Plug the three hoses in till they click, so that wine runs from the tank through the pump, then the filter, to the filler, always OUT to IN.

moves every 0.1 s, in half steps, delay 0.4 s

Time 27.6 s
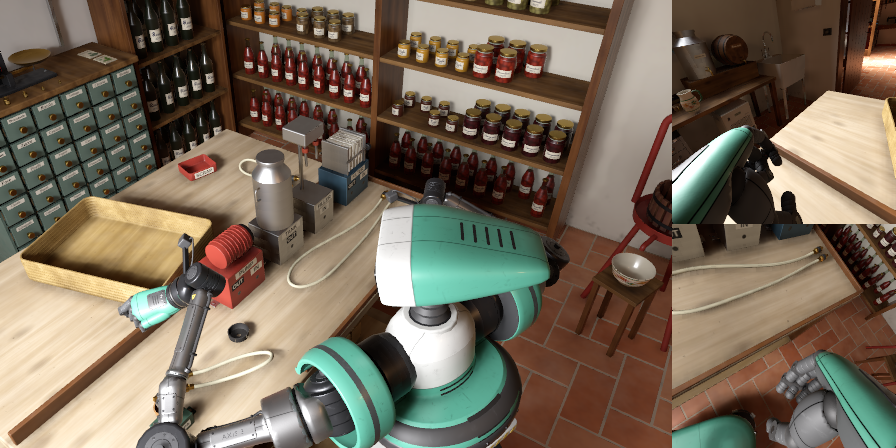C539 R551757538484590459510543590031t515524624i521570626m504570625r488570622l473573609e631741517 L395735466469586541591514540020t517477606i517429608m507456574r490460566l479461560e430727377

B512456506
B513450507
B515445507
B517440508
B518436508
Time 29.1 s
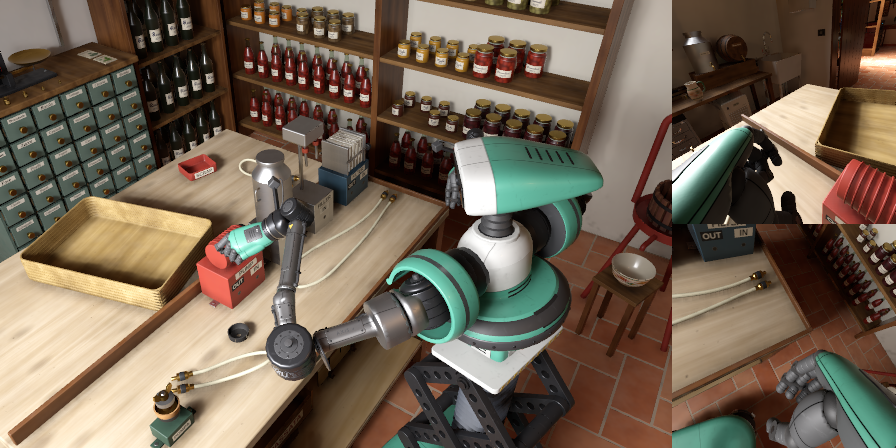C539 R590757607487589457504543590031t515524624i521570626m504570625r488570622l473573609e673741594 L440735524466586539588514546020t517477606i517429608m507456574r490460566l479461560e483727440

B519430509
B518433509
B518436508
B516441508
B515446507
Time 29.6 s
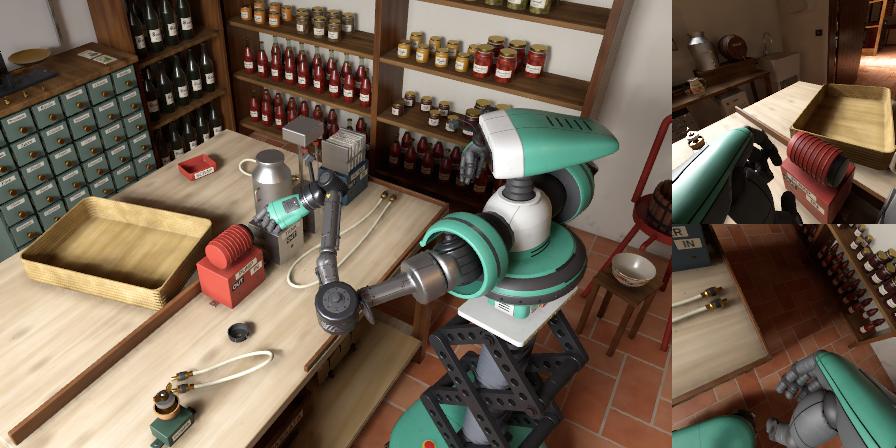C539 R605757637488589457501544590031t515524624i521570626m504570625r488570622l473573609e686741622 L458735550465586538586514549020t517477606i517429608m507456574r490460566l479461560e501727463

B513451506
B512456505
B510463505
B509470504
B507476503
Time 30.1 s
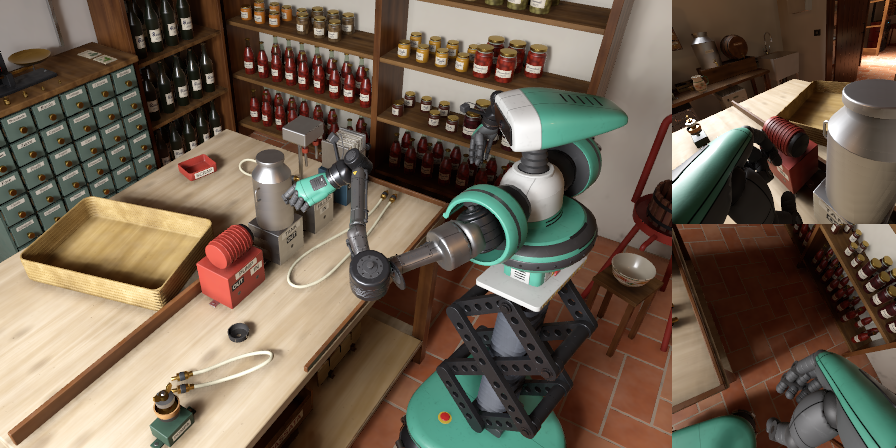C539 R618757665489589456498544590031t515524624i521570626m504570625r488570622l473573609e700741652 L473735573464586536585514551020t517477606i517429608m507456574r490460566l479461560e519727488

B505482503
B502489502
hold
hold
hold
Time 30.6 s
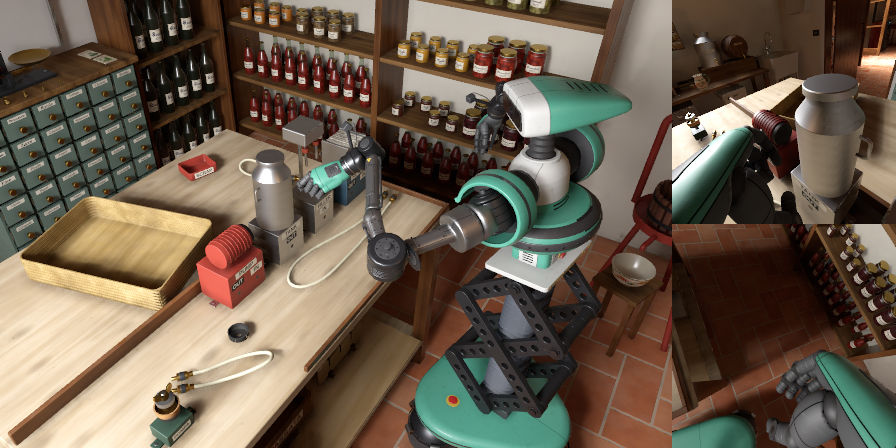C539 R625757681490589456497544590031t515524624i521570626m504570625r488570622l473573609e707741670 L482735587463586536584514553020t517477606i517429608m507456574r490460566l479461560e529727502

hold
hold
hold
hold
hold
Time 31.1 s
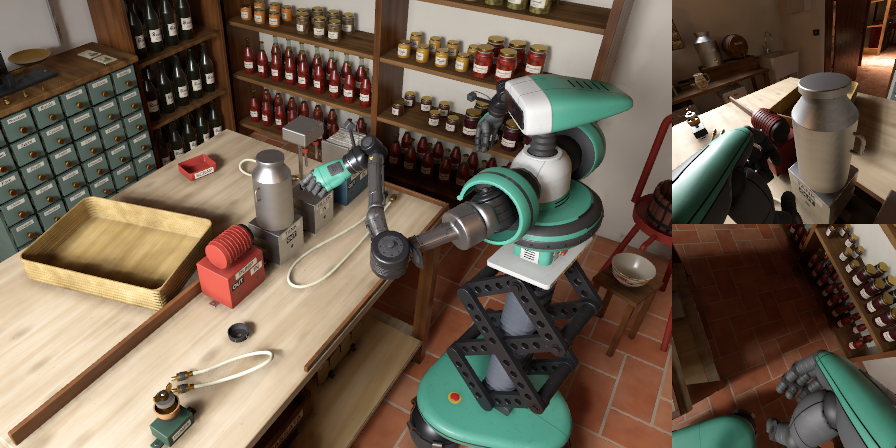C539 R626757682490590456497543590031t515524624i521570626m504570625r488570622l473573609e708741672 L483735588463586536584514553020t517477606i517429608m507456574r490460566l479461560e530727504

hold
hold
R491494509506502505500e507484504 L497516483496500496500
R480488519514504512500e511468505 L492532462491498491500
R471480528522508515500e514458507 L487550440487496485500
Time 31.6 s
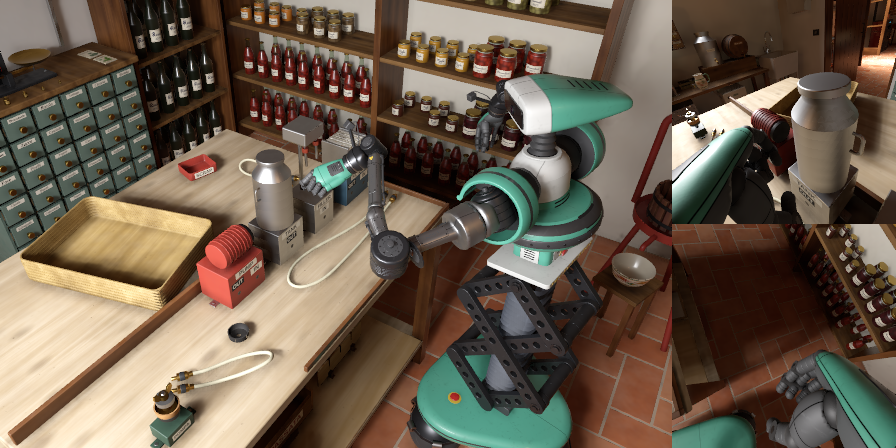C539 R626757682490589456497544590031t515524624i521570626m504570625r488570622l473573609e708741672 L483735588463586536584514553020t517477606i517429608m507456574r490460566l479461560e530727504

R464478531524508519500e513460506 L484558429485496481500
R463478535528510520500e504478504 L482568424481496480500
R460478536527510522500e496496504 L482570424481498480500
R460476536527510522500e494508504 L482568424481496480500
R462480537527508522500 L481570426481496480500
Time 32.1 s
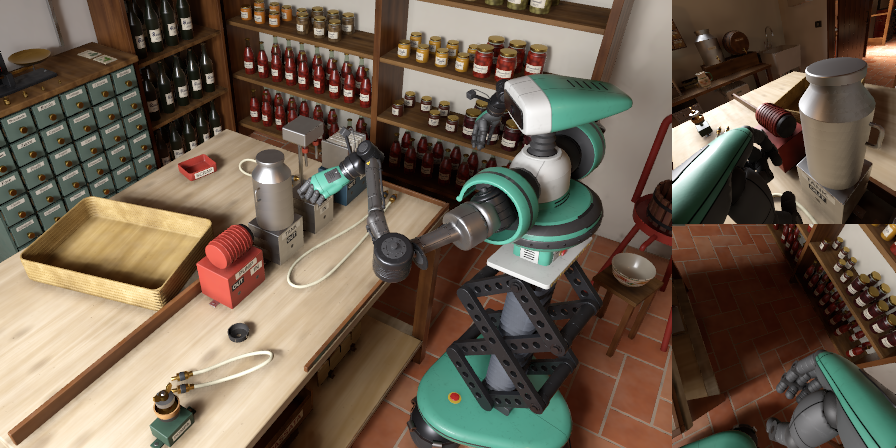C539 R622755687482593466497534594031t515524624i521570626m504570625r488570622l473573609e710734673 L481742580469590530584511553020t517477606i517429608m507456574r490460566l479461560e534724496

R462478537530508521500 L479572438483496480500
R460480536530510521500 L476576453484498483500
R460480536527510522500 L474576472487498487500
R463482535525508521500e478532500 L474576485488498488500
R470484530521508517500e478530500 L475576497490498488500
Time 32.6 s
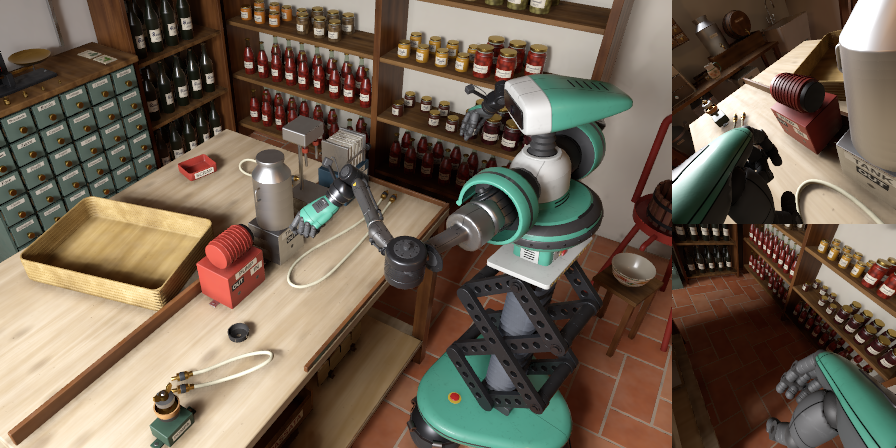C539 R612750696466593488500513599031t515524624i521570626m504570625r488570622l473573609e709734674 L477758562483597516584506554020t517477606i517429608m507456574r490460566l479461560e538719489

R478490522516506512500e483524498 L475574501491498491500
R488492512510504507500 L476564504492498494500
R496498504 L481554502494498495500
L490532502
hold
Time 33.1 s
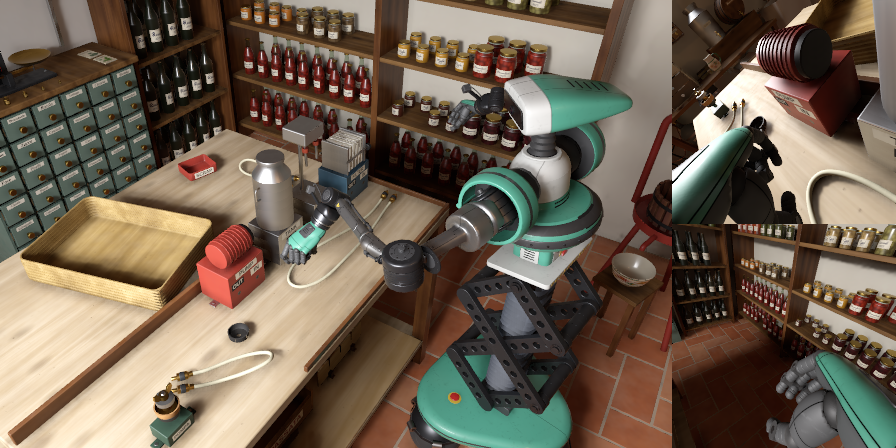C539 R603745706450586511506491599031t515524624i521570626m504570625r488570622l473573609e704740675 L472778555496600504583501555020t517477606i517429608m507456574r490460566l479461560e537725492

hold
hold
L497516501500502500500
L496534503500504500500
L496544504500506500500
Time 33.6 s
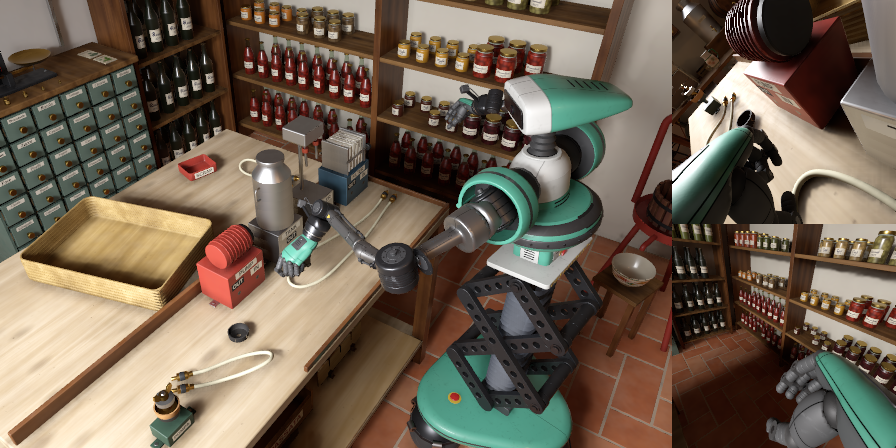C539 R601744708448584516508487599031t515524624i521570626m504570625r488570622l473573609e703742675 L468789555500600500583500556020t517477606i517429608m507456574r490460566l479461560e535731497

L495540502
L496524503
hold
hold
hold
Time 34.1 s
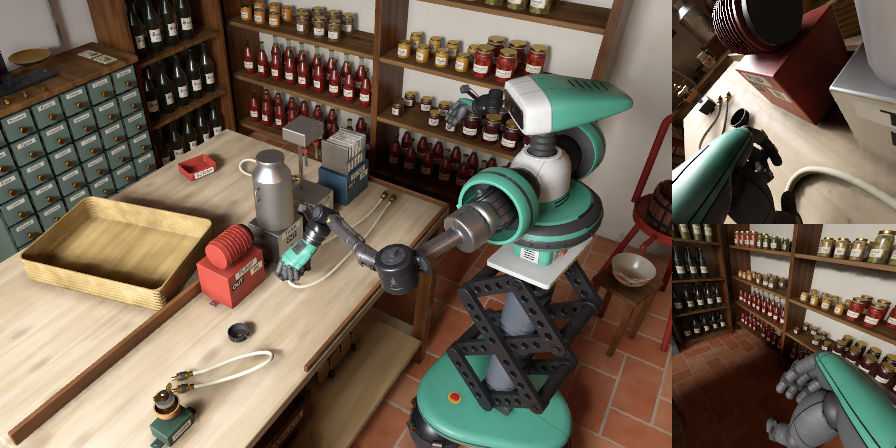C539 R601744708448584516508487599031t515524624i521570626m504570625r488570622l473573609e703742675 L467794556500600500584500554020t517477606i517429608m507456574r490460566l479461560e535733498

L500502500
L498506499500502500500
L500510500
L501510498
L500510500
L500510500
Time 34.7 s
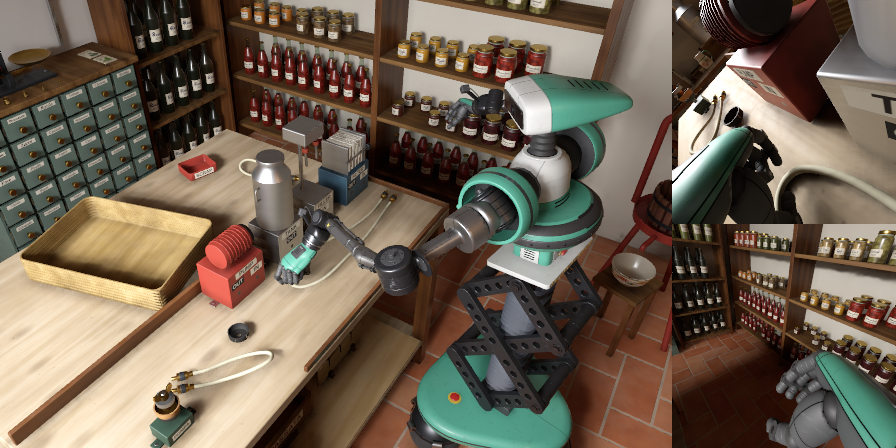C539 R601744708448584516508487599031t515524624i521570626m504570625r488570622l473573609e703741675 L467797556500600500584500554020t517477606i517429608m507456574r490460566l479461560e535734499

L500510500
L500512500
L500512500
L500512500
L500510500
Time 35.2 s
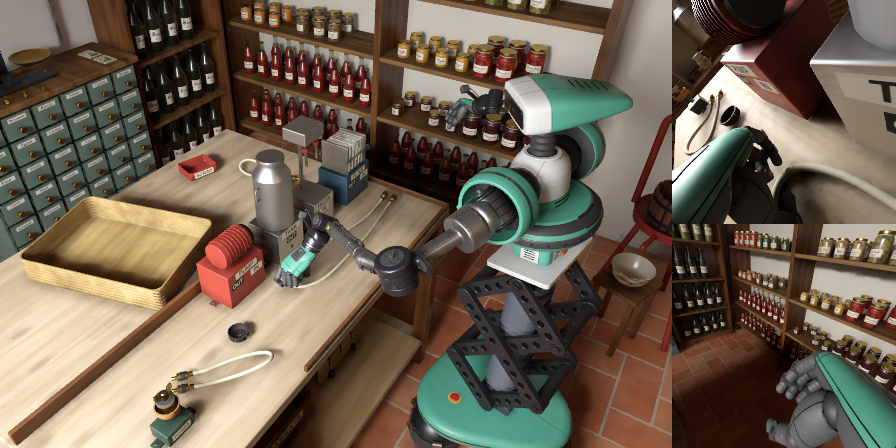C539 R601744708448584516508487599031t515524624i521570626m504570625r488570622l473573609e703742675 L467800556500600500585500553020t517477606i517429608m507456574r490460566l479461560e535735499

L500512500
L500498500
L500498500
hold
hold
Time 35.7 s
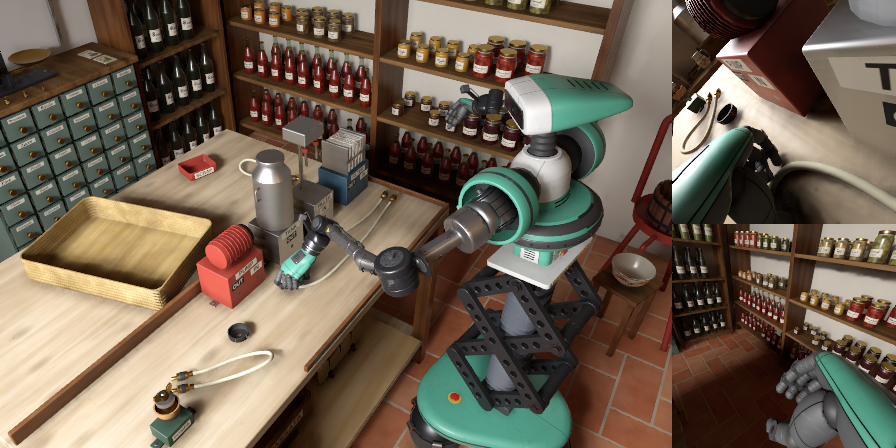C539 R601744707448584516508487599031t515524624i521570626m504570625r488570622l473573609e703741675 L466802556499600500585500553019t517477606i517429607m507456574r490460566l479461560e535736500

hold
hold
Lt501495500i501505500
hold
Li500505500
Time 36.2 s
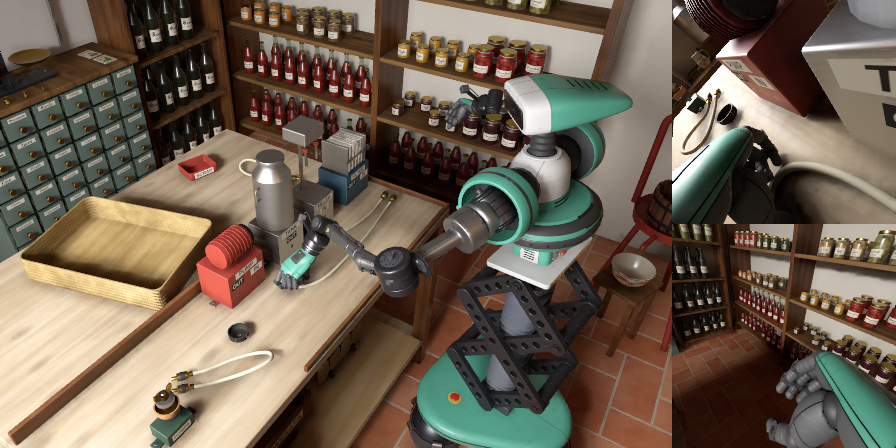C539 R601744708448584516508487599031t515524624i521570626m504570625r488570622l473573609e703742675 L466802556500600500585500553019t517477606i517429607m507456574r490460566l479461560e535736499

L502500501t500498500i500505500
Li501505500
Lt500498500i501505500
Lt500497500i501505500
Lt500496500i500505500
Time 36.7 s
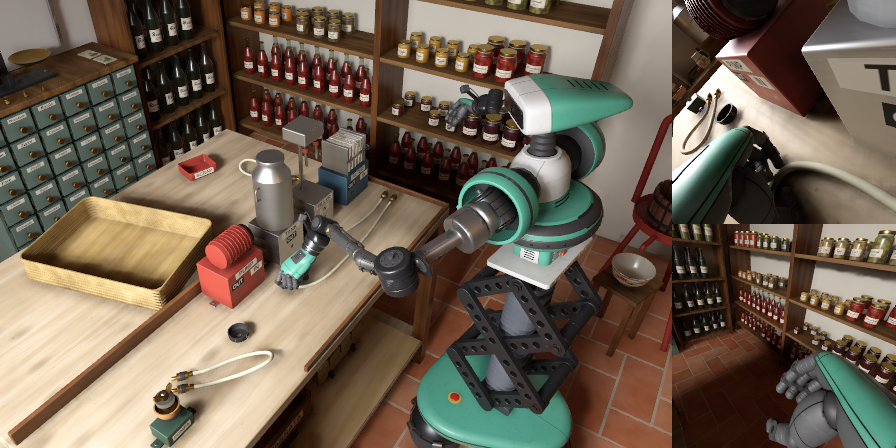C539 R601744708448584516508487599031t515524624i521570626m504570625r488570622l473573609e703742675 L466802556500600500585500553012t518472606i517435608m507456574r490460566l479461560e535736499

Lt500496500i500505500
Lt500497500i500505500
Lt500497500i501505500
Lt500497500i501505500
Lt500497500i501506500
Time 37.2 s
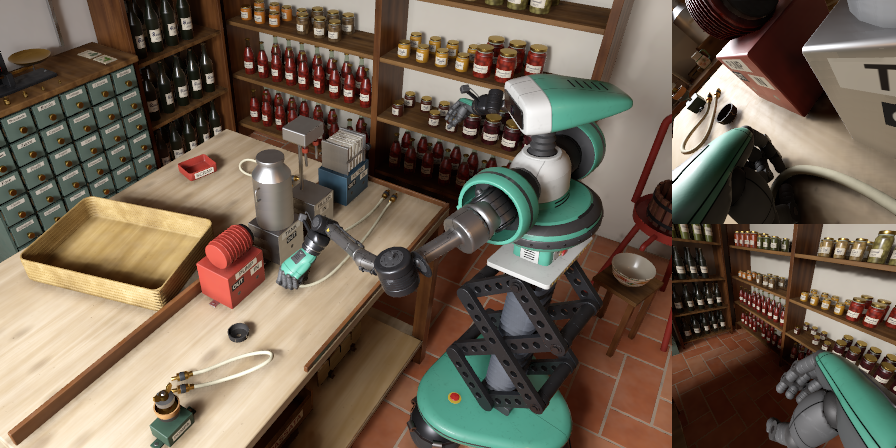C539 R601744707448584516508487599031t515524624i521570626m504570625r488570622l473573609e703742675 L467802556500600500585500553005t517469606i518440608m507456574r490460566l479461560e535736499

Lt500496499i500501499
L500506500t501496498i501505497r500500499l500500499
Lt501489494i502512493m500500497r500500497l500500498
L500504500t502484490i503517489l501500497
Lt502483490i504518489m500500497r500500497
L502504501m500500497r500500497l501499497
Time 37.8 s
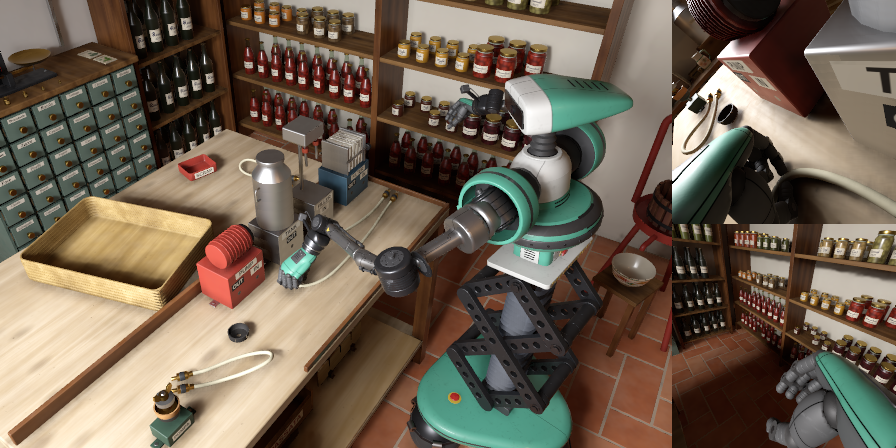C539 R601744707448584516508487599031t515524624i521570626m504570625r488570622l473573609e703742675 L467802556500600500585500553001t517466608i519443609m507456574r490460566l479461560e535736499

Lm500500497r500500497
Lm500500497r500500497l501499498
Lm500500497r500500497l500500498
L502506501m500500497l500500498
Lm500500497r500499497l500500498
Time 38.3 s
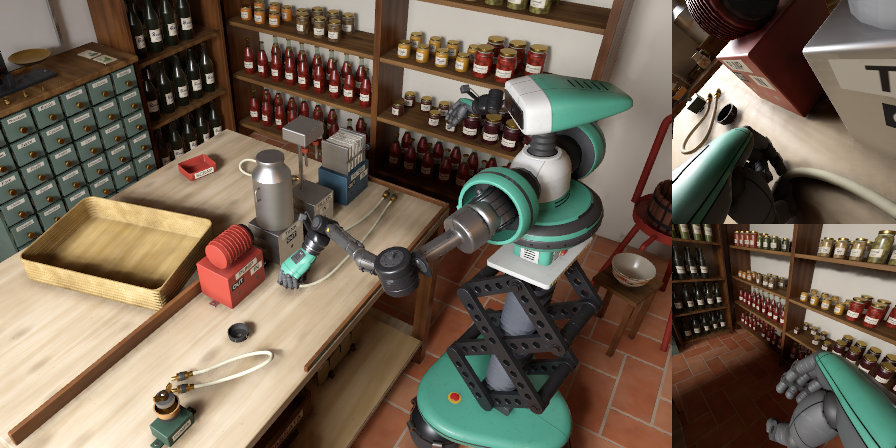C539 R601744708448584516508487599031t515524624i521570626m504570625r488570622l473573609e703742675 L466802556500600500585500553000t517465606i518444608m507456570r490460562l479461556e535736499

Lm500500497l500499498
Lm500499498
Lm500499498r500499499l500499499
Ll500499499
Lr500499499
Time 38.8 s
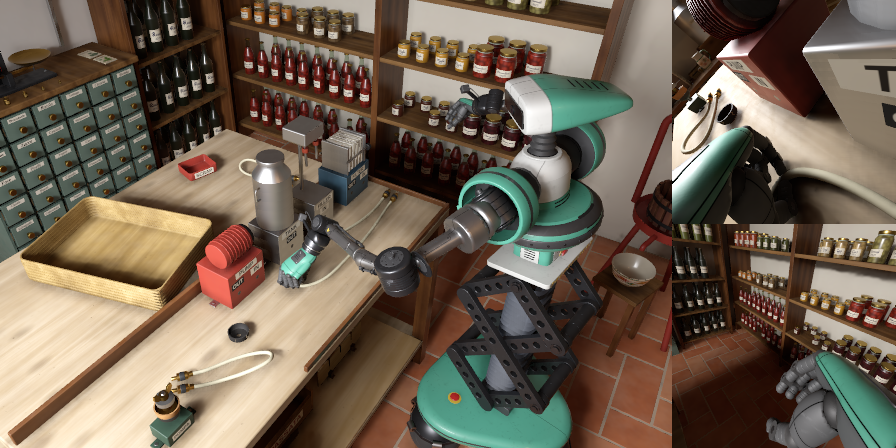C539 R601744707448584516508487599031t515524624i521570626m504570625r488570622l473573609e703742675 L467802556499600500585500553000t517465606i518444608m507456565r490460558l479460553e535736499

L500500500500500500500r499498499
L500498500
L500494500499500497500
L500488500i504518488
L500480500
L500472500
L500466500
L500460500
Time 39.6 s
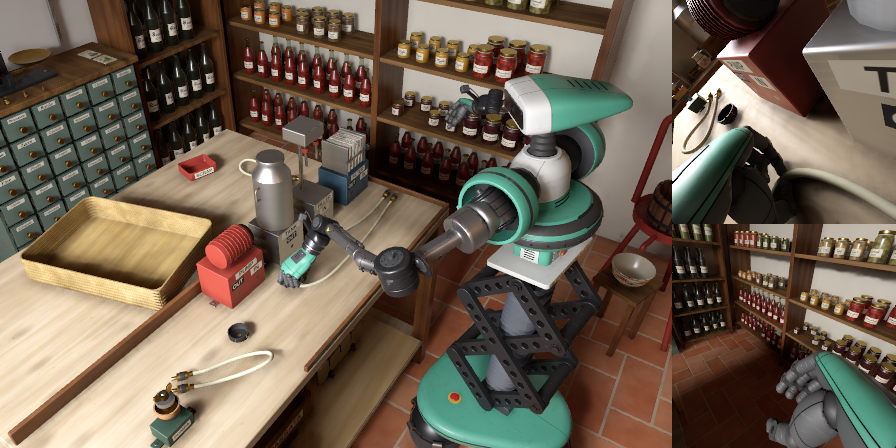C539 R601744708448584516508487599031t515524624i521570626m504570625r488570622l473573609e703742675 L467801556500600500584500554000t517465607i518444609m507455562r490457556l478458551e535736500

L500460500
L501472498
hold
hold
hold
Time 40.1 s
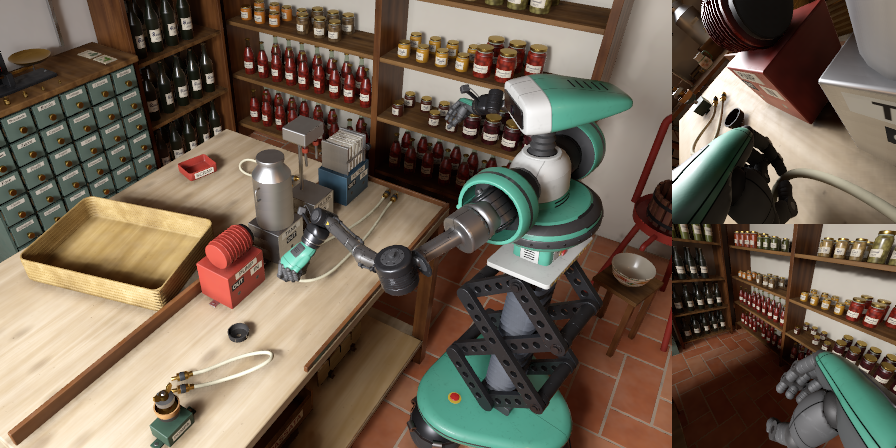C539 R601744708448584516508487599031t515524624i521570626m504570625r488570622l473573609e703742675 L467795556500600500584500554000t517465607i519444609m507455562r490457556l478458551e535734499

hold
L517494479500496500500
L535490457500490500500
L550486435500484500500
L555486429500482500500
L558486428498482499500
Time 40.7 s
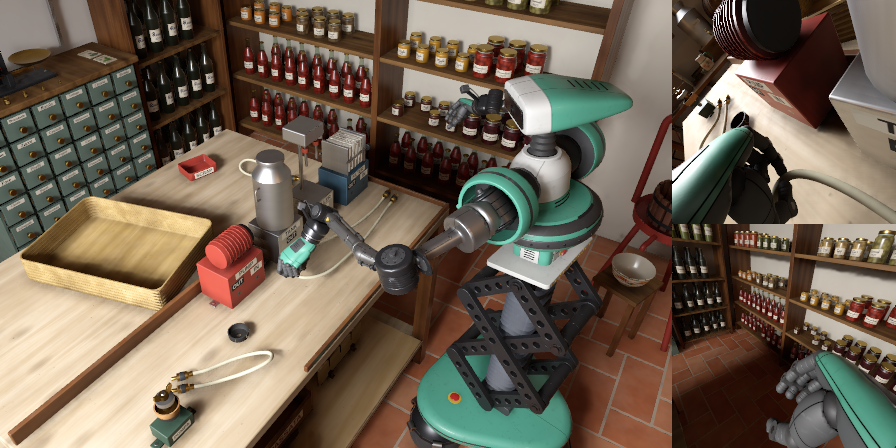C539 R601744708448584516508487599031t515524624i521570626m504570625r488570622l473573609e703742675 L467792556501600500584500554000t517465607i519444609m507455562r490457556l478458551e535733498

L558486428499482497500
L558486428499482497500
L557486425500480500500
L559486426500480500500
L557486425501482498500
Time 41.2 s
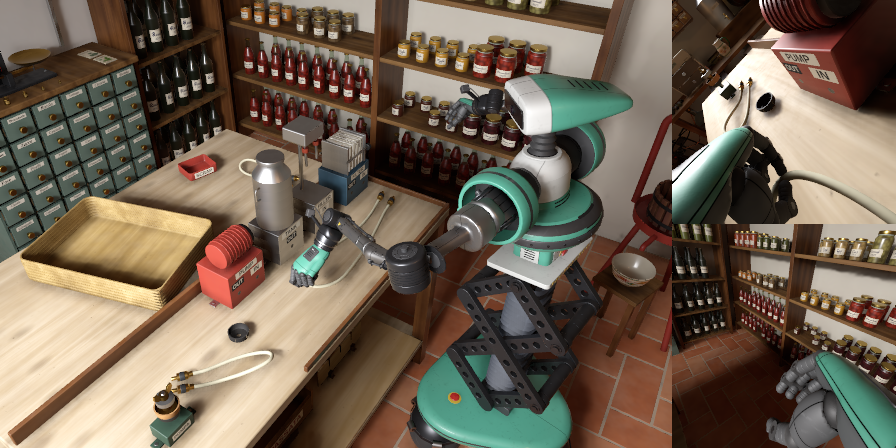C539 R601744707448584516508487599031t515524624i521570626m504570625r488570622l473573609e703742675 L478789542500600500577500563000t518465607i519444609m507455562r490457556l478458551e540720486

L557490425499482497500e548432479
L553494424499482497500
L551498423500484500500
L550500422500486500500
L548506421498486499500
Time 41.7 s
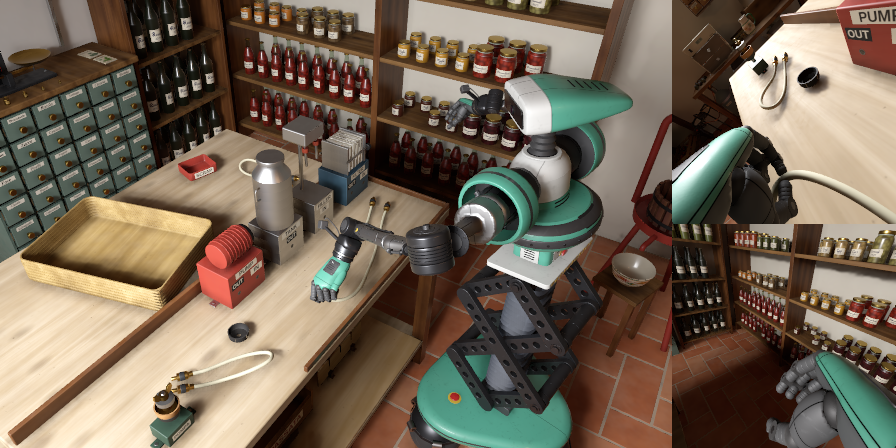C539 R601744708448584516508487599031t515524624i521570626m504570625r488570622l473573609e703742675 L492786524500600500566500575000t518465607i519445609m507455562r490457556l478458551e550699479

L546510420499486497500
L544512419499486497500
L542514420500488500500
L538518427500490500500
L531522437500490500500
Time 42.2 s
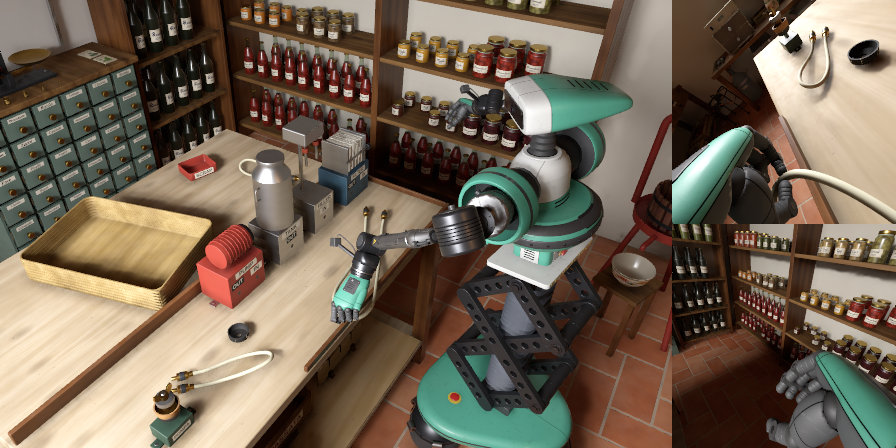C539 R601744708448584516508487599031t515524624i521570626m504570625r488570622l473573609e703742675 L505786505500600500555500583000t517465607i519445609m507455562r490457556l478458551e563684475

L519532458
L509538478
L504530493
hold
hold
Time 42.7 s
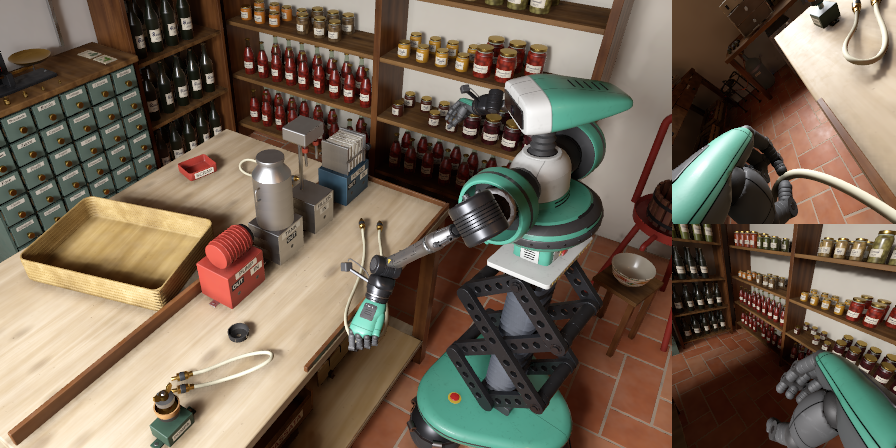C539 R601744707448584516508487599031t515524624i521570626m504570625r488570622l473573609e703742675 L515790486501600500546499589000t517465607i519445609m507455562r490457556l478458551e571677475

hold
Lt502485491i503515490m500500501r500500501l500500501
Lt501495497i501503495m500501505r500501502
Lt500507500i499489499m500502508r500502505l501501504
Lt499512500i498485499m499500506r500502508l501502505
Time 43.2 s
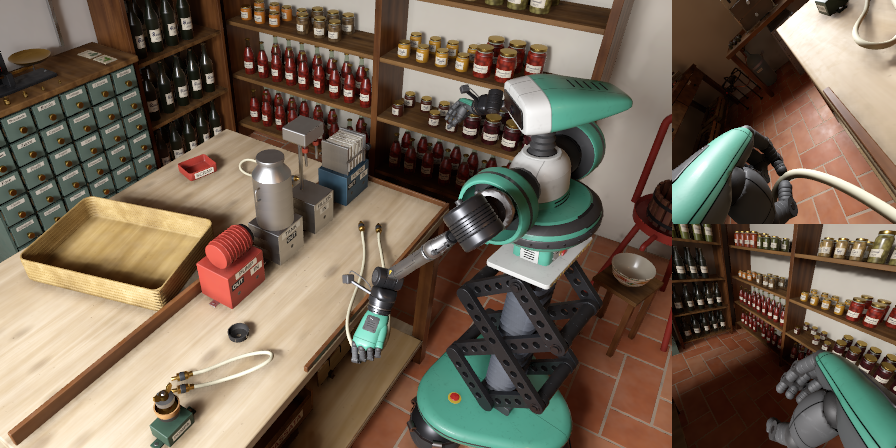C539 R601744708448584516508487599031t515524624i521570626m504570625r488570622l473573609e703742675 L516796483501600500545500589000t517465607i519445609m507455562r490457556l478458551e569680475

Lt499514501i498485500m499500506
Lt499507500i499493500m500500505r500501505
Lr500500502l500500502
hold
L500488500l500500502
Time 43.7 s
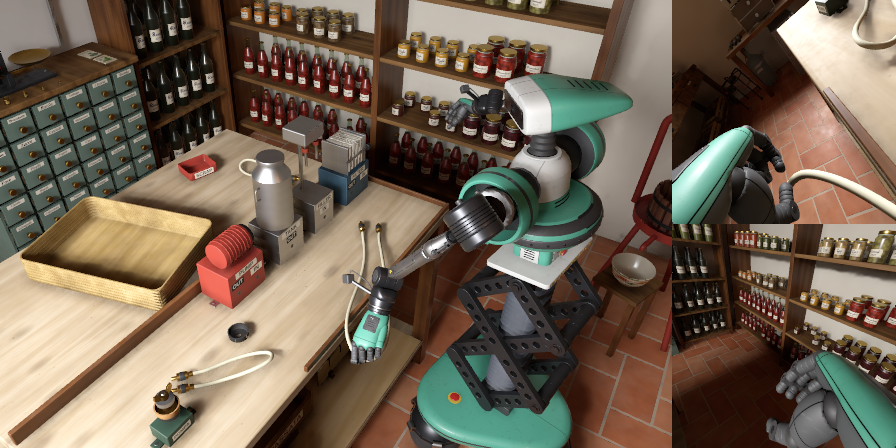C539 R601744707448584516508487599031t515524624i521570626m504570625r488570622l473573609e703742675 L516795483501600500545500589009t517471606i518436607m507457569r490459561l478460555e569680475

L500468500
L499450502
L497440505
L495438511l501501501
L488438519
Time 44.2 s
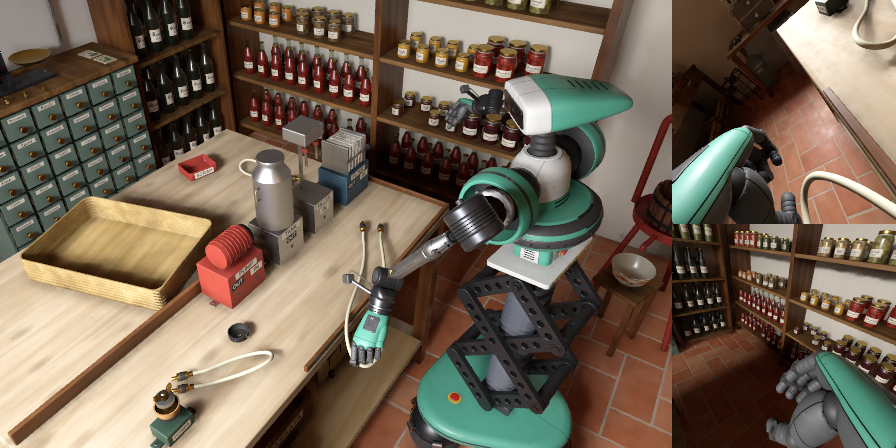C539 R601744707448584516508487599031t515524624i521570626m504570625r488570622l473573609e703742675 L516795483501600500545500589020t517478606i517428607m507457574r490460566l478460558e569679475

L484446523
L483456525
L487470518
L493484510
hold
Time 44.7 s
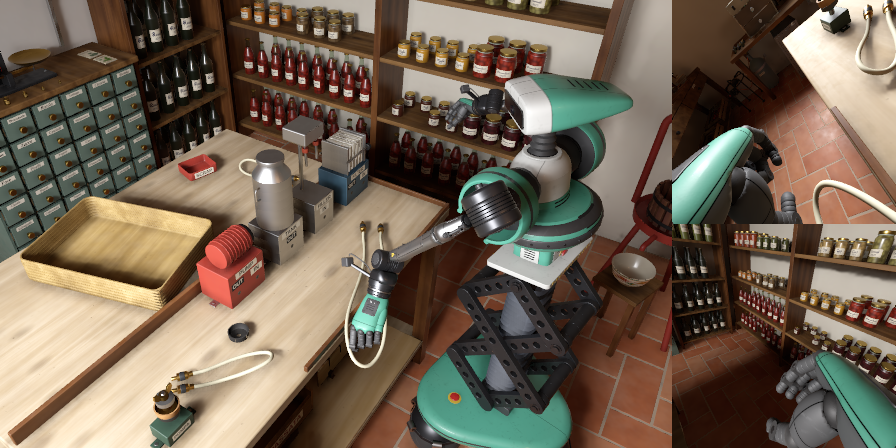C539 R601744707448584516508487599031t515524624i521570626m504570625r488570622l473573609e703742675 L514779486500600500545500589020t517478606i517429607m507457574r490460566l479461560e578671477

hold
hold
hold
hold
L500502500
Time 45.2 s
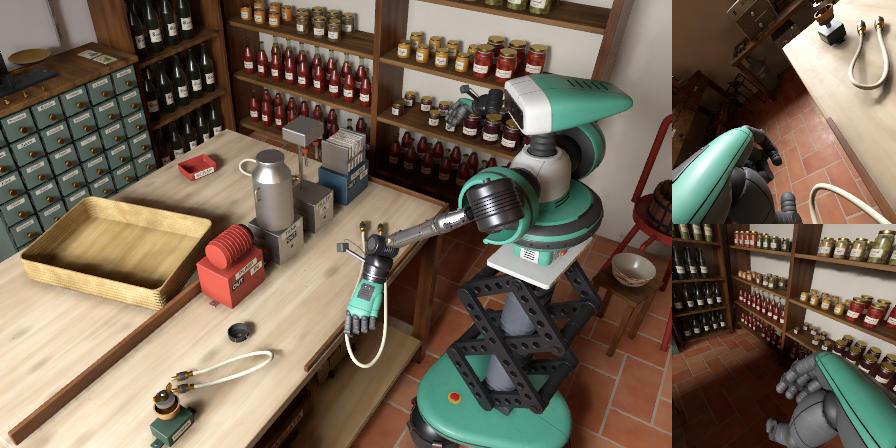C539 R601744707448584516508487599031t515524624i521570626m504570625r488570622l473573609e703742675 L512774489501600500545500589020t517478606i517429607m507457574r490460566l479461560e579670477

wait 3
Lt500500501i500499502
Lt501505509i499492511m499499512r500501505l500500501
Lt502517517i501479517m498490532r500499525l501503513
Lt499528515i502473513m498462546r497473550l499491537
Lt500528507i504479505m498441536r497440549l495458546
Lt499517501i504491501m500456518r497442528l492435527
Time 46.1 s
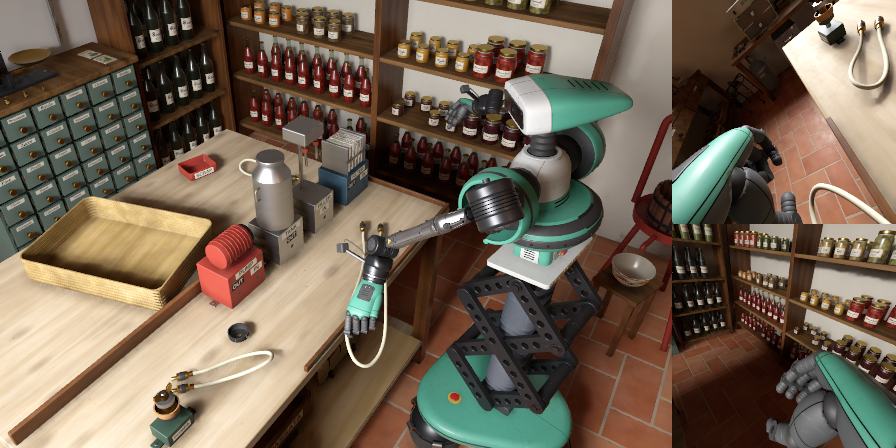C539 R601744708448584516508487599031t515524624i521570626m504570625r488570622l473573609e703742675 L512774489501600500545500589021t517478607i517428609m507457575r490460566l479461560e578670477

Lt498508499i503494499m500475502r501465506l493449507
Lm500489499r501484498l499476495
Lr501491499l501493497
L500498509t500496501i500508501m500506500r500502499l501516504
L503494530t500490501i500515501m500513500r500510499l500505502
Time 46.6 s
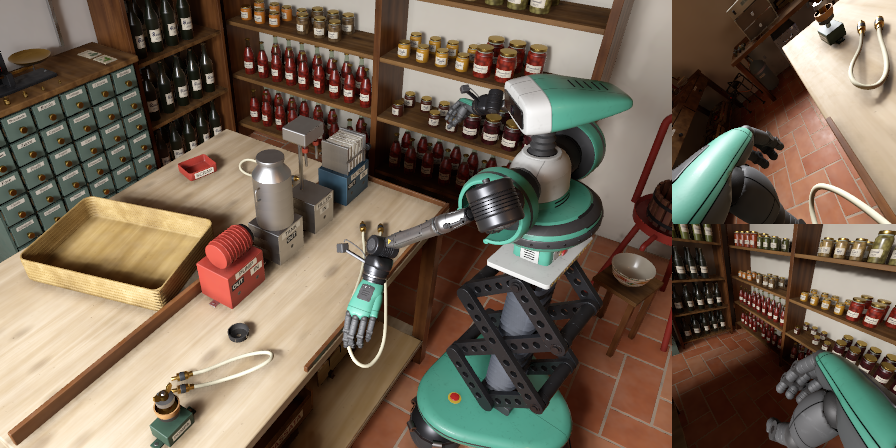C539 R601744707448584516508487599031t515524624i521570626m504570625r488570622l473573609e703742675 L512774489501600500545500589096t517511624i520397625m504403626r487405623l473412608e578670477

L504490555t500488501i500515501m500513500r500510499l500503502
L503488571500504500500t500487500i500513500m500512500r500510500l500501501
L500490580501510503500t500488500i500513500m500512500r500513500l500510502
L495494596503518504500t500488500i500512500m500512500r500513500l500515501
L492496607504526506500t500488500i500512500m500512500r500512500l500513500
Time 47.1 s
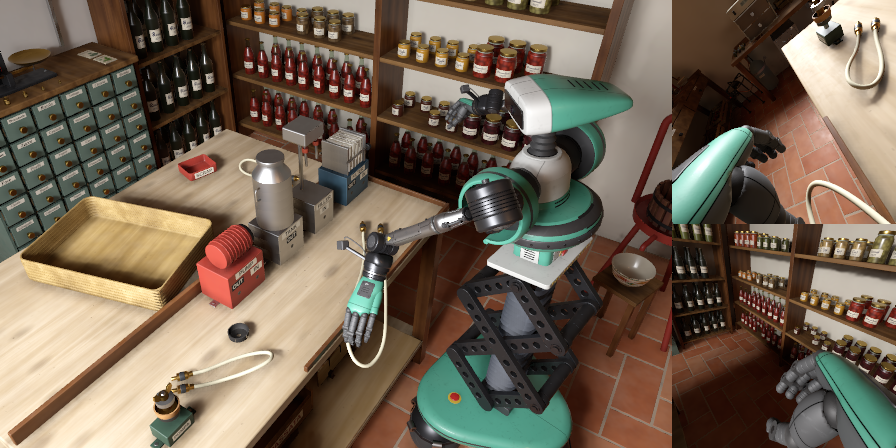C539 R601744707448584516508487599031t515524624i521570626m504570625r488570622l473573609e703742675 L512773494501600500545500589080t515503624i521408625m504407625r488405621l472407607e577671477

L488496615505532507500t500489500i500510500m500512500r500512500l500510500
L487498616507534508500t500490500i500505500m500505500r500510500
L488498619507534508500t500492500i500503500m500505500r500505500
L491498618506534510500t500496500i500504500m500502500r500503500
L493498617506536510500t500501500i500501500m500501500r500501500
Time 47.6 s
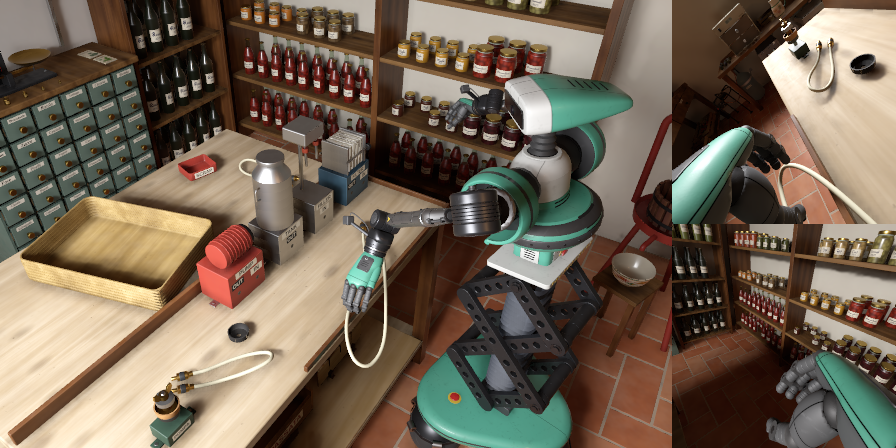C539 R601744707448584516508487599031t515524624i521570626m504570625r488570622l473573609e703742675 L511772516497600501557500582047t515486624i521425625m504424625r488421622l472423609e569675478

L499500615506536510500t500497500i500501500m500501500
L505500616507536508500t500498500i500499500
L511502617507536508500t500498500
L519502616506536510500
L526504615506536510500e464662551
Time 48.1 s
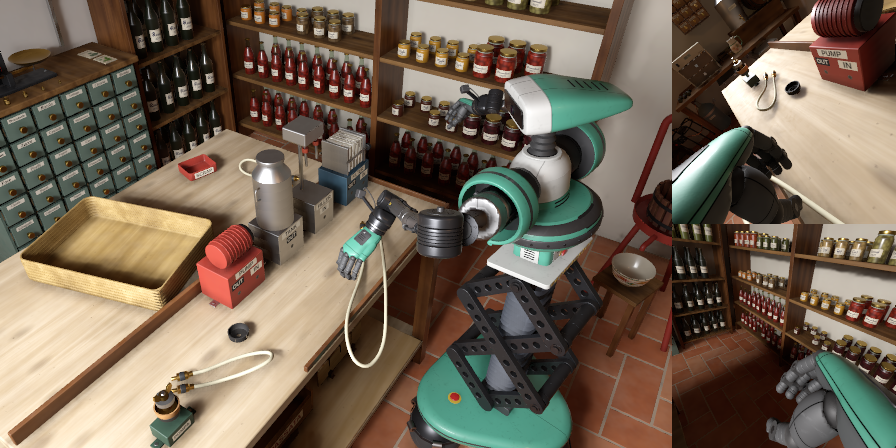C539 R601744708448584516508487599031t515524624i521570626m504570625r488570622l473573609e703742675 L509771548491599509581502559033t515478625i521431625m504430625r488429622l472427609e550694480

L531504613506536510500
L535504615506536510500
L538504612507536508500
L537506610507536508500
L533512601507532508500
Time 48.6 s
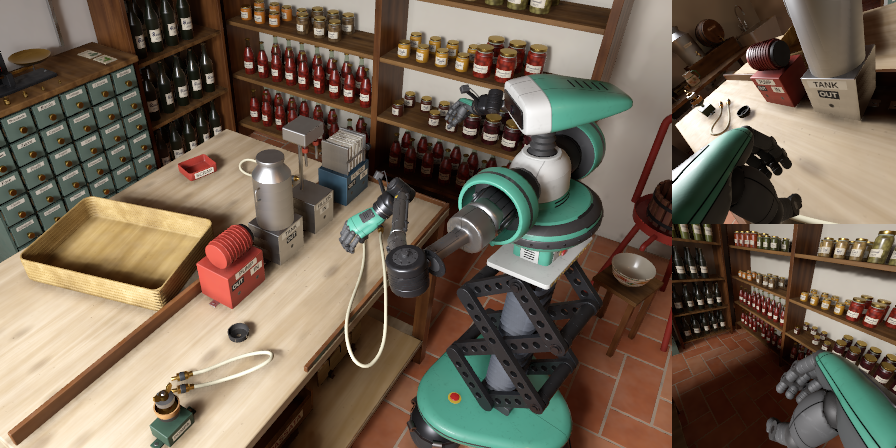C539 R601744707448584516508487599031t515524624i521570626m504570625r488570622l473573609e703741675 L514771577488598517595507532031t515476625i521430625m504430625r488429622l472427609e539731492

L528522588505524507500e497542561
L519534570503516504500
L511544555502508501500
L506550543
L504542533
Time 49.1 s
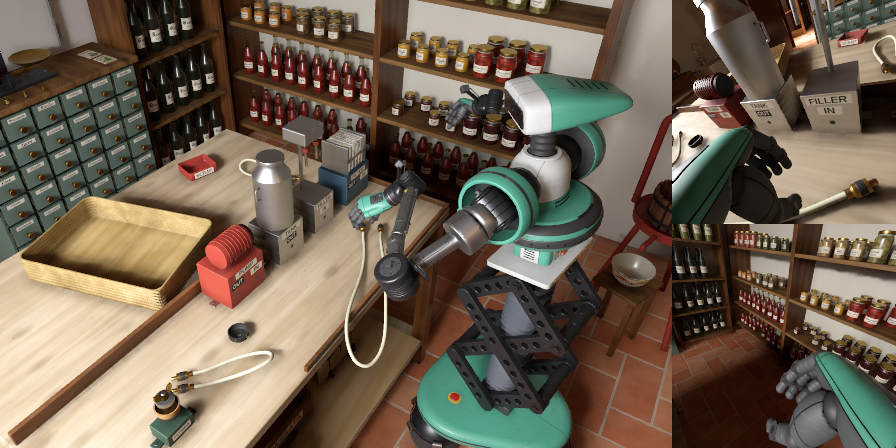C539 R601744708448584516508487599031t515524624i521570626m504570625r488570622l473573609e703741675 L522773601487596524599512507031t515476625i521430625m504430625r488429622l472427609e537748507

L503524517
hold
hold
hold
hold
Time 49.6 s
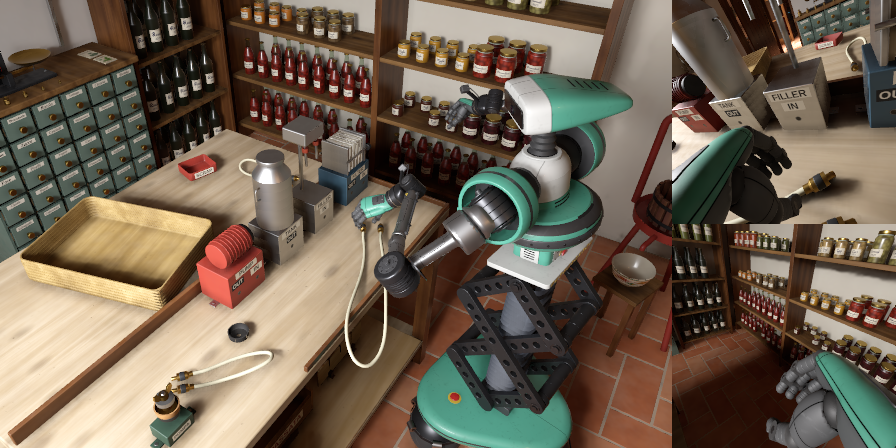C539 R601744708448584516508487599031t515524624i521570626m504570625r488570622l473573609e703741675 L524784614487596526599513502031t515476625i521430625m504430625r488429622l472427609e538756518

L498502504
L497506505
L496508507500502500500
L496508507
L498508508
L498508508
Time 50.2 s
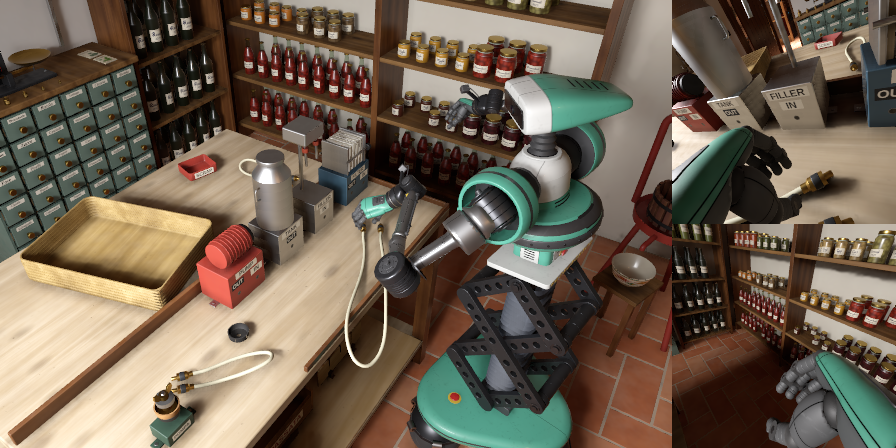C539 R601744708448584516508487599031t515524624i521570626m504570625r488570622l473573609e703741675 L524784614487596526599513502031t515476625i521430625m504430625r488429622l472427609e538756519

L498508508
L498508508502502501500
L498508508
L496508507
L496508509
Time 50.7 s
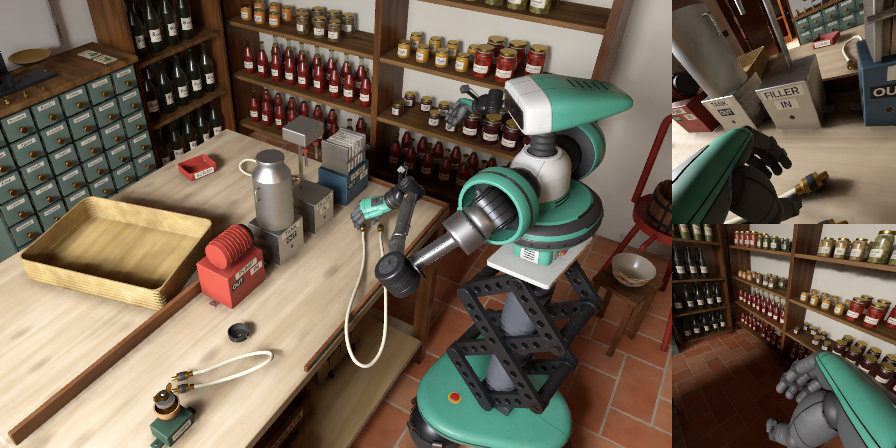C539 R601744708448584516508487599031t515524624i521570626m504570625r488570622l473573609e703741675 L523786616488596526599513501031t515476625i521430625m504430625r488429622l472427609e539757520

L496508507
L498508508
L499508506500502500500
L499510506
L498512504
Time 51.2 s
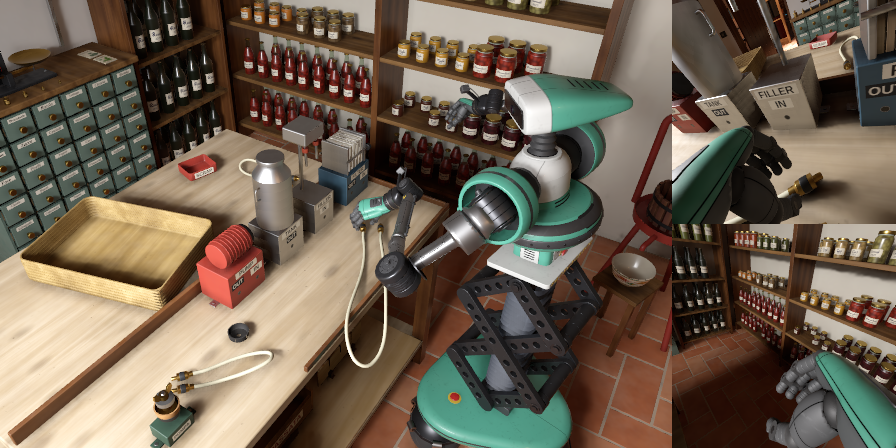C539 R601744707448584516508487599031t515524624i521570626m504570625r488570622l473573609e703741675 L523788618487595527599513500031t515476625i521430625m504430625r488429622l472427609e539758521

L499512502
L500512500
L500512500
L500512500
L500510500
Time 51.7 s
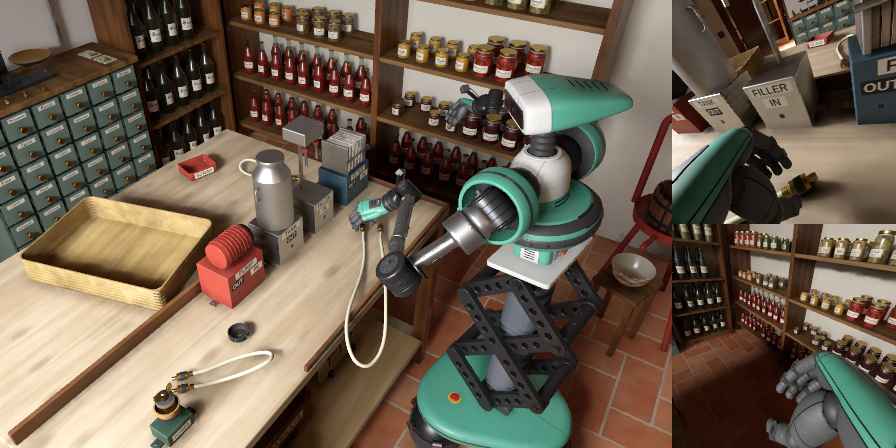C539 R601744708448584516508487599031t515524624i521570626m504570625r488570622l473573609e703741675 L522791620488595527599513499031t515476625i521430625m504430625r488429622l472427609e540759522

L500510500
L500510500
L500512500e498498499
L500512500
L498512499
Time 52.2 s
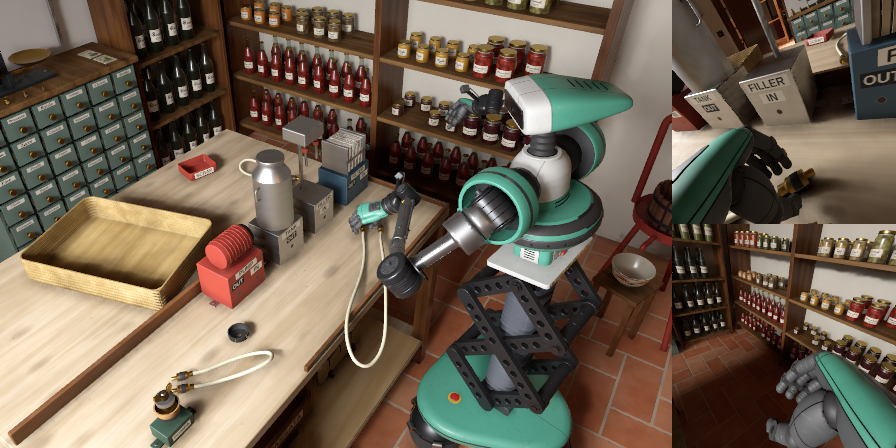C539 R601744708448584516508487599031t515524624i521570626m504570625r488570622l473573609e703741675 L522794620488596527599513499031t515476625i521430625m504430625r488429622l472427609e540760521

L500500500
hold
hold
hold
hold
